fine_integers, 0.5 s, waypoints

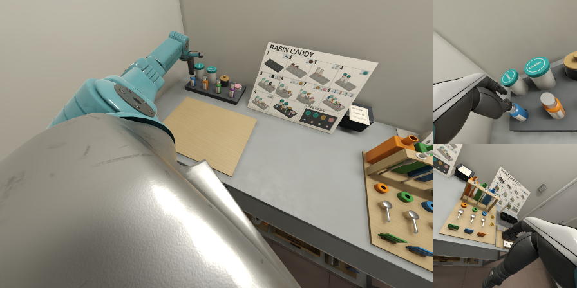R 459 -394 261, 0 0 -100, 100 0 0, 96, tips 15 -12 123, 21 106 124, 4 106 125. L 435 783 101, 5 2 -100, -53 -85 -5, 0, tips 18 -54 117, 20 -90 128, 5 -47 119. Base. Camera 105 56 538, 32 47 -82, 83 -56 0
45915,-39409,26086,22168,22201,4,9600,1503,-1201,12308,2121,10563,12425,405,10632,12533,43544,78334,10088,-29841,8511,-646,0,1792,-5439,11688,2046,-9003,12823,456,-4722,11853,0,0,0

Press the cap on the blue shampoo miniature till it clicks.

46059,-39143,26135,22162,22195,-42,9600,1500,-1198,12309,2123,10560,12426,403,10630,12534,43675,78377,10465,-30059,8582,-430,1007,1591,-4730,12099,2062,-9432,12701,455,-5412,12383,-12,22,1
